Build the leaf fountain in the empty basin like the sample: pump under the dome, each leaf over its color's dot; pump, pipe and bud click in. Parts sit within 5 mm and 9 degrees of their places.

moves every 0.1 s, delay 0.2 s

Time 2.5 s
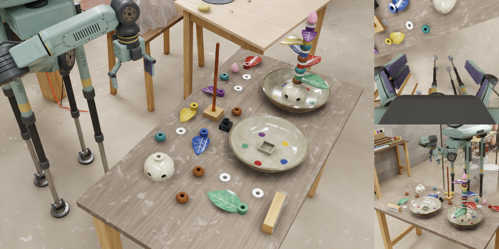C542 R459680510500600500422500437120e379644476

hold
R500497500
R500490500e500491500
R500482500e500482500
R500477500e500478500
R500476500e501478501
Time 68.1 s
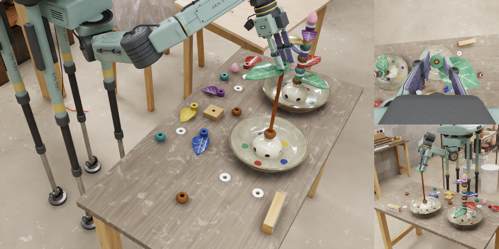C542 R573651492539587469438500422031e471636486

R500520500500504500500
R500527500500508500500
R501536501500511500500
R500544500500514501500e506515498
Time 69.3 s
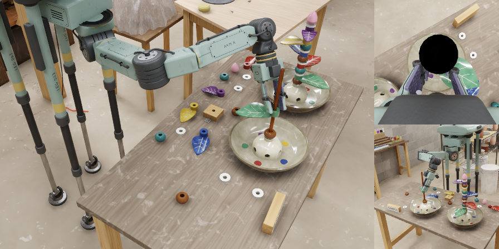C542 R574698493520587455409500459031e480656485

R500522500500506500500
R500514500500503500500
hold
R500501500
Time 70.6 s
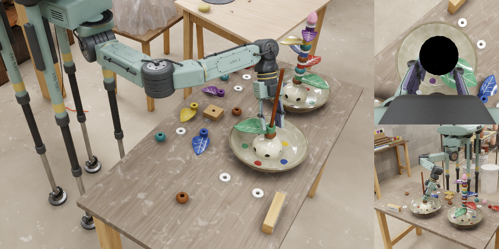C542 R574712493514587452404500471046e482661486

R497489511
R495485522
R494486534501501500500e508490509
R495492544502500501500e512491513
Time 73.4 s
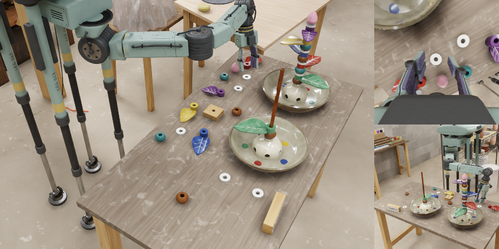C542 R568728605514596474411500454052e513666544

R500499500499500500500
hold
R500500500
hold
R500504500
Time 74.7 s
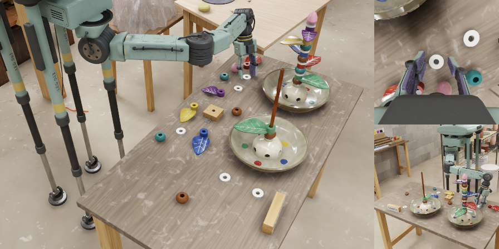C542 R569739605513595473411499454052e514672545

R500500500501500500478
hold
hold
hold
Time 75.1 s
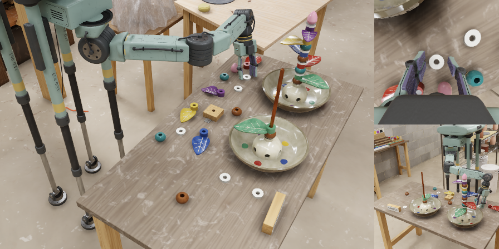C542 R569739605514596474411500454046e514672545

hold
hold
hold
hold
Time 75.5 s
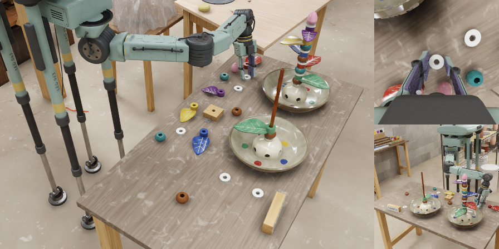C542 R569739605514596474411500454034e514672545

R500491497500498500500
R500481492500496500500e499485491
R501472482500494500500
R501467473500492500500
R501465467500492501500
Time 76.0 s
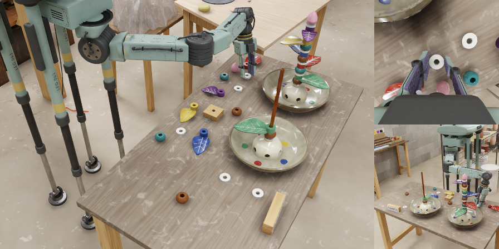C542 R569733603515595474413500450034e513667540

R501465464500493501500e490479468
R502464463499492500500
R502465462499492500500
R501466461499493500500
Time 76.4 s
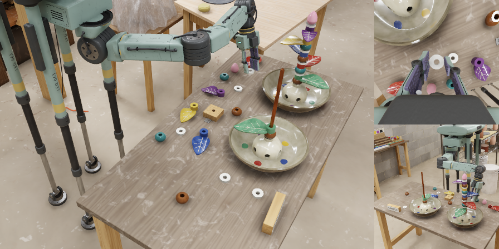C542 R569718588518596477420501440034e508659525

R501466461499493500500e483482471
R502466463499492500500e482480474
R502465462499491499500
R501466462499491499500
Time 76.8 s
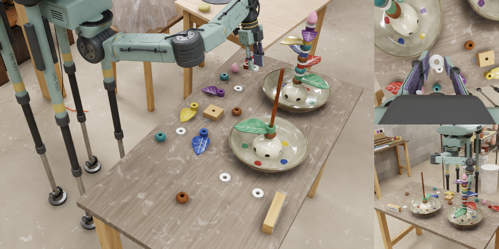C542 R570702571522595478428500431034e501651511

R501466461499491499500
R501467463499490500500
R501466462498489499500e479487480
R501467462499488499500e479488481
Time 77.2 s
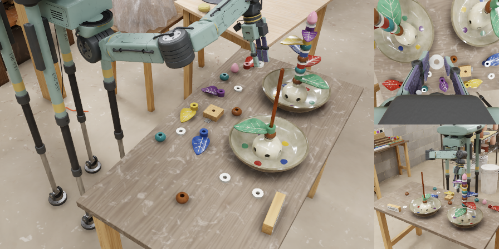C542 R570687554526595481439501421034e492646501

R501467462499487499500e479491482
R501466461499486499500e480492483
R501467461499486499500e481493485
R502467460499485499500e483493488
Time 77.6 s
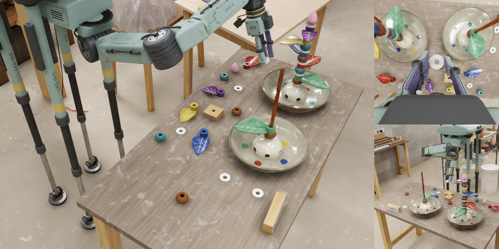C542 R570672537531594485455500411034e483641493

R502468461499486499500
R502469461500487499500
R502470460500488499500
R503471457499489500500
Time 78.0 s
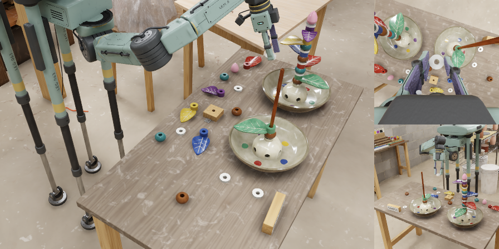C542 R571657520535593492476500403034e476639488

R504474458499491500500
R504479462499493500500e499490505
R504486469499495500500e500491506
R504492477
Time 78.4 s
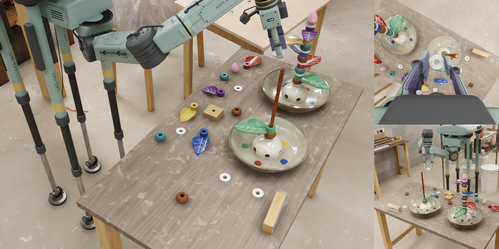C542 R572645501536593498492501400034e475635489

R503496484
R501499493
hold
R500500500
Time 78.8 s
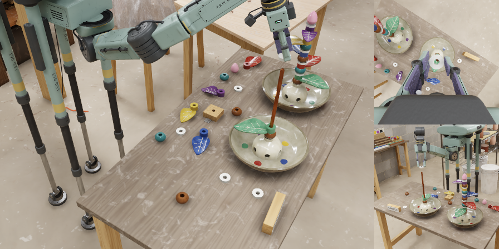C542 R574642492536593498495500400034e476634491

hold
hold
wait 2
R500509500
R500518500
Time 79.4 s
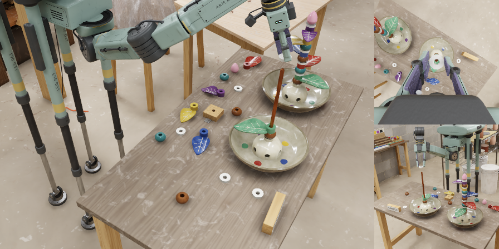C542 R574642492536593498495500400034e476634491

R501519500
R501515500
R500511500
R499509500
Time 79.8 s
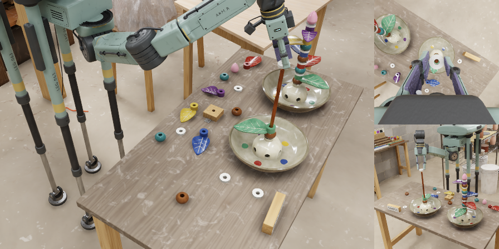C542 R574649492536593498495500400034e475638487

R500509500
R500509501
R500510500e497504496
R500513500e496505495
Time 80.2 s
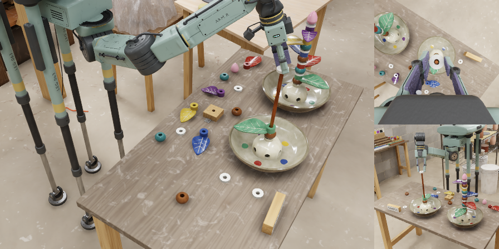C542 R574653492536593498495500400034e474641485

R500518500501499499500e493511491
R500525500500499497500e491515487
R499533499500500494500
R498539500500500491500
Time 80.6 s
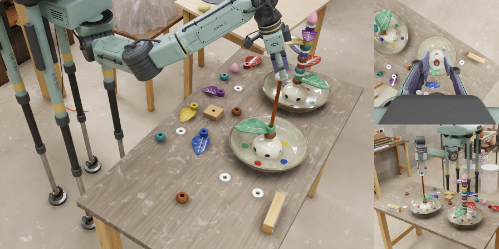C542 R574661492537593498496500400034e471645481

R499541500500500492500
R499541500500500494500e482529485
R500542500e487525490
R500541500e493523494
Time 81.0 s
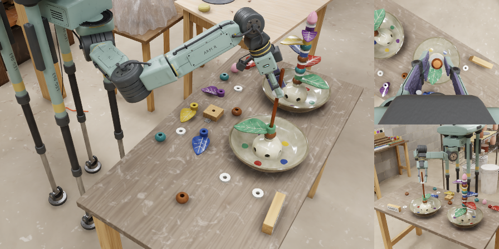C542 R573679492548588497495500400034e462659473

R500542500e493524495
R500541500e494522496
R500536500e495520497
R500530500e495516498
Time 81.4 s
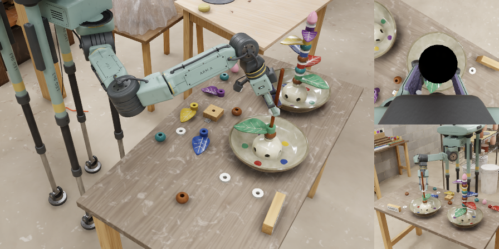C542 R573697492548588498495500400034e460669471

R500521500500500500500
R500511500
R500505500
hold
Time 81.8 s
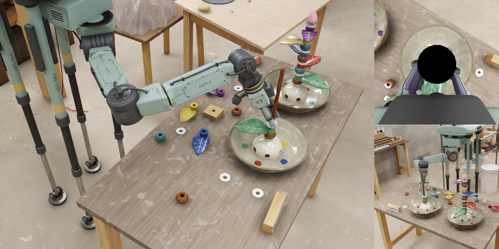C542 R573707492548587498495500400034e459675470

hold
R500499500500500500516
hold
R500500500
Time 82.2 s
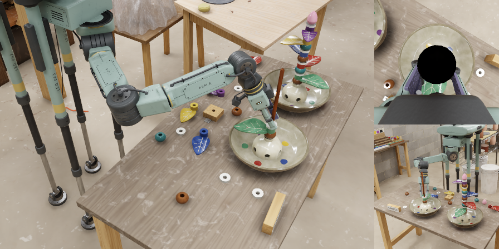C542 R573707492548587498495500400036e458675470

hold
R499499500
R493493501
R486487503
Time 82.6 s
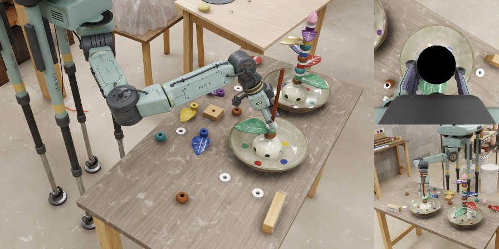C542 R573707492548588498495500400050e458675470

R480485513500501499500
R477487527500502499500
R480494539500500499500e494494497
R484501546500496499508
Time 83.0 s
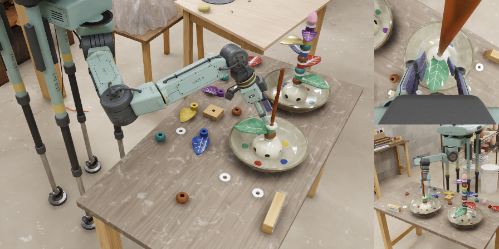C542 R565701498550587497494500400050e453673468

R486506550500494499500
R488508552500494499500
R488508551501494499500e512501505
R488508549501494500500
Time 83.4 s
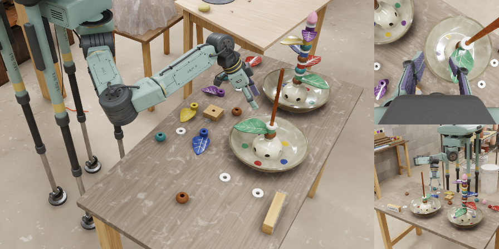C542 R559703520552586500501499400058e455674469

R488509550500494500500
R489511551500494501500
R489511550500494501500e524499512
R490511549500495501500
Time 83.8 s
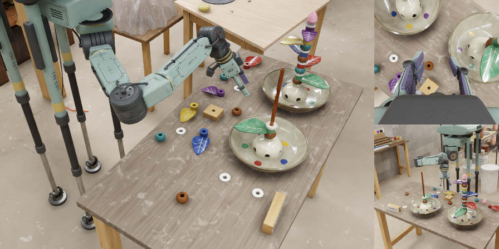C542 R553707542552586505510500400058e463674473

R490511550501496501500
R490512550501496501500
R490513549500496501500e530500521
R491514548500497500500e531500525
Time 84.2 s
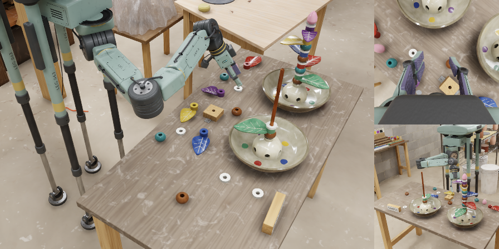C542 R549712564550586508516500401058e476675480

R491515550500497501500e533502530
R492515548e532504532
R493517546500498501500e529505532
R494518544500498502500e527507534
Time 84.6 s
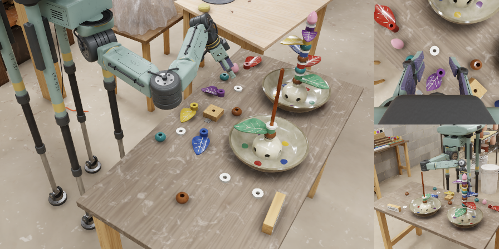C542 R545719585549587510520500402058e491675493

R496514535e521504530
R497512525500500501500
R498508516
R499504509
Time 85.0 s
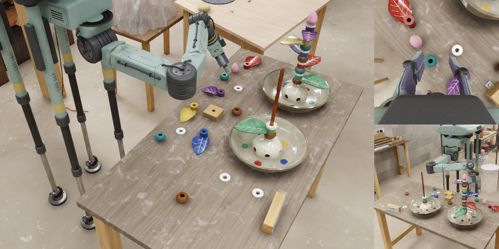C542 R543726601547588510521500402058e500677506

hold
hold
hold
hold
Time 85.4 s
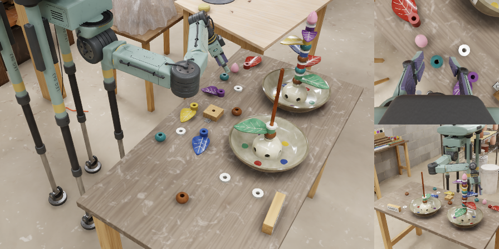C542 R543727604546588510521500402058e502678508

hold
R499507500500500501500
R499515500
R500520500
R500521499
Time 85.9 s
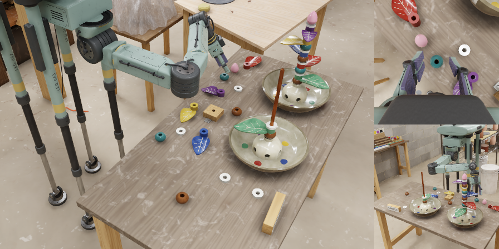C542 R543729604546588510521500402058e501680508

R500518499
R500512500e499503499
R500506500
hold
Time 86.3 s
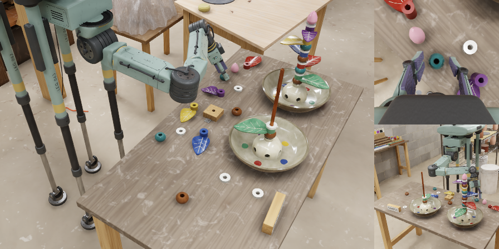C542 R543737603546588510521500402058e501684508

hold
R500500500500500500477
hold
hold
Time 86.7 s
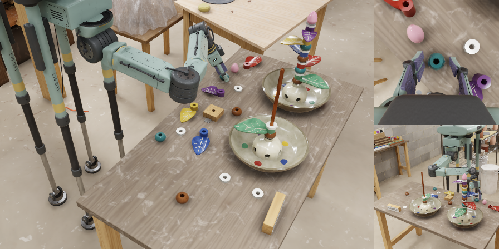C542 R543738603546588510521500402058e501684508

hold
hold
hold
hold
